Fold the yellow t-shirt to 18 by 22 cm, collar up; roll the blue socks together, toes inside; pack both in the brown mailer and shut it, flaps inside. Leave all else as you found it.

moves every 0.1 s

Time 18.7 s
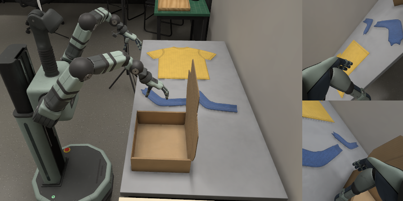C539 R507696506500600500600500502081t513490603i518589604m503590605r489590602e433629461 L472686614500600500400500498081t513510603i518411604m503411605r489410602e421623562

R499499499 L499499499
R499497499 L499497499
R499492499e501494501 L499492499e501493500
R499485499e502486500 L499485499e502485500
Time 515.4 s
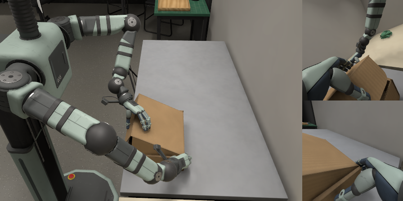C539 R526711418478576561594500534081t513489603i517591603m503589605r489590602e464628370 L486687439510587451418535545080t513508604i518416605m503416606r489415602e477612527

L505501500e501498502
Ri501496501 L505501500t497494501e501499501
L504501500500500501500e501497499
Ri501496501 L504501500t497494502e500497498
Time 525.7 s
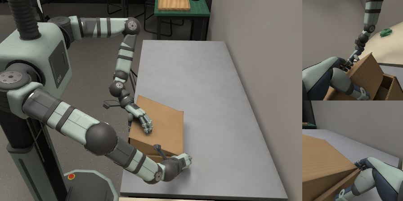C539 R526711418478576561594500533081t513489603i517582606m503589605r489590602e464627370 L488691439512587452419537546078t513507604i518416605m503416606r489415602e477615525

Ri502492501 L498506501499500497500
L498507501500500497500
L499507501500500497500
L499506500500500497500
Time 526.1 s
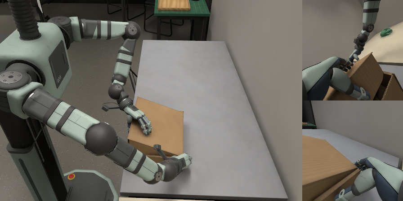C539 R526711418478576561594500533081t513489603i518582606m503589605r489590602e464627370 L487694439515586452420540546078t513507604i518416605m503416606r489415602e477619525

Ri501492502 L499506500499500497500
L499506501499500497500t497495501
L499507501500500497500
Ri500492501 L500507500500500497500
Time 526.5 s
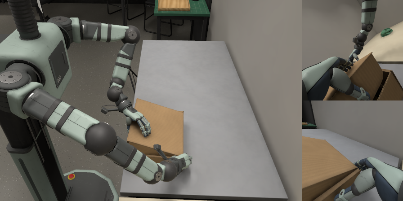C539 R526711418479576561594500533081t513489603i518582606m503589605r489590602e464627370 L486696439518585451422543545079t513507604i518416605m503416606r489415602e476624523

Ri500493501 L500506500
L500505501499501498500
L500504500
L500502500500500499500
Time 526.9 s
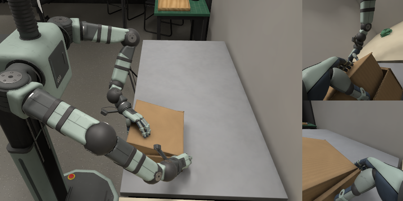C539 R526711418479576561594500533081t513489603i517582606m503589605r489590602e464627370 L486698439520585451423544545079t513507604i518416605m503415605r489415602e476627523

Lt497494501
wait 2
Ri502493501
hold
Ri502492501
Lm501500499
Ri501492502 Lt496494500
hold
Lt496494501
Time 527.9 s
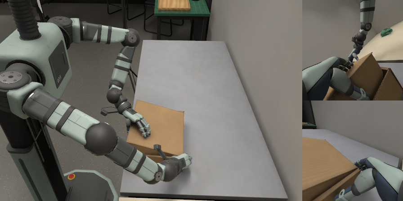C539 R526711418478576561594500533081t513489603i518583606m503589605r489590602e464627370 L486698439520585451423544545079t512507604i518416605m504415605r489415602e476627523

Lm499500501
hold
Ri501493501 Lt498494501
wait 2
Ri501494501
Lt499495501
hold
Ri501493501
Lm500501500
Lt499495501
hold
Ri501492502 L500500500
Lt499495501
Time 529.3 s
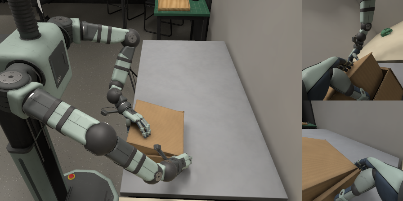C539 R526711418478576561594500533081t513489603i518583606m503589605r489590602e464627370 L486698439520585451423545545079t512507604i518416605m503415605r489415602e476627523

Lm500501499
hold
hold
Ri501493501
Lt499495501m500500501
hold
Ri500494501
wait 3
Ri501493501
Lm500501500
hold
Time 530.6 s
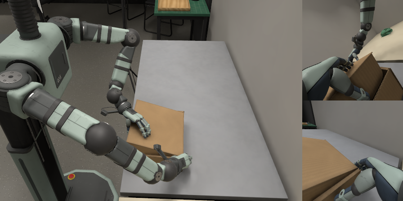C539 R526711418478576561594500533081t513489603i517583606m503589605r489590602e464627370 L486698439520585451423545545078t512507604i518416605m503416605r489415602e476627523

hold
Lt499495501
Ri502492502
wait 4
Ri501493501
Lt500495501
hold
hold
Lm500500501
hold
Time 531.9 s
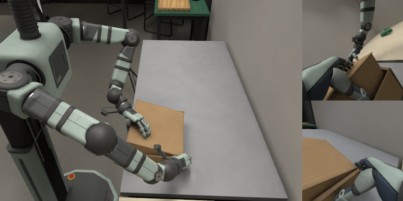C539 R526711418478576561594500533081t513489603i518582606m503589605r489590602e464627370 L486698439520585451423545545079t513507604i518416605m503416605r489415602e476627523

Lt499495501
hold
hold
Lm500500499
Lt498494501
hold
Ri500492501
Lm500501500
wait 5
Ri501492502
hold
Lm500501501
hold
Ri502493501
Lt498494501
hold
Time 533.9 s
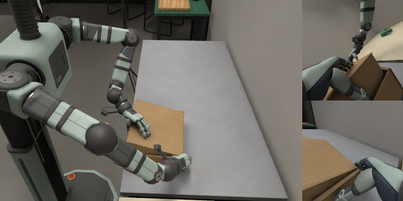C539 R526711418478576561594500533081t513489603i518582606m503589605r489590602e464627370 L486698439520585451423545545079t513507604i518416605m503415606r489415602e476627523

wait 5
Ri501493501 Lm500500499
hold
hold
Ri501492502 Lt497494501m500501500
hold
Lm500500501
Ri500492501
hold
Ri500493501 Lt498494501
Lm500501500
